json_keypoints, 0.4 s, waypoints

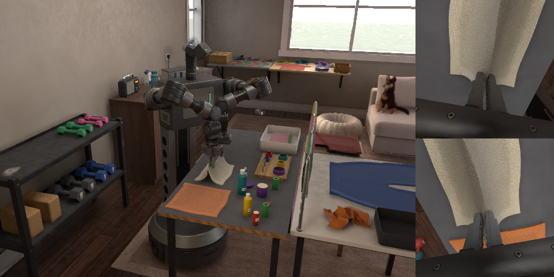R 456 -129 81, 1 0 -100, 80 60 1, 7. L 360 -1 81, 0 0 -100, -80 -60 0, 7. Base. Camera 1855 -1120 906, -77 53 -36, 56 83 1
{"right": {"points": [455.5, -129.5, 201.4, 445.6, -137.1, 81.4, 466.9, -121.3, 81.5]}, "left": {"points": [359.7, -1.3, 201.1, 349.6, -9.5, 81.1, 370.9, 6.6, 81.1]}, "base": [0.0, 0.0, 0.000]}

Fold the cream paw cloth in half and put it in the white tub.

{"right": {"points": [455.8, -129.6, 249.4, 445.3, -137.6, 129.4, 467.5, -121.1, 129.5]}, "left": {"points": [359.8, -1.1, 249.3, 349.1, -9.5, 129.3, 371.3, 7.3, 129.4]}}
